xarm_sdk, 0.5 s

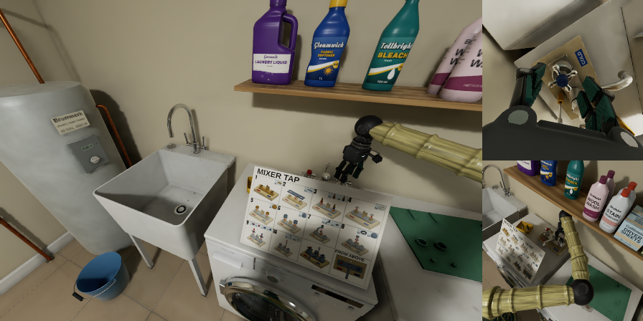R 677 -547 997, 0 0 -100, -29 96 0, 68. Base. Camera 139 -11 1476, 83 -9 -56, -11 -99 0
arm.set_servo_cartesian([677.4, -546.6, 997.1, -180.0, 0.0, -163.4])
arm.set_gripper_position(518)
base.move(0.0, 0.0, 0.0)

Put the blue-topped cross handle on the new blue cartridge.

arm.set_servo_cartesian([595.8, -588.8, 1021.3, -180.0, -0.1, -163.4])
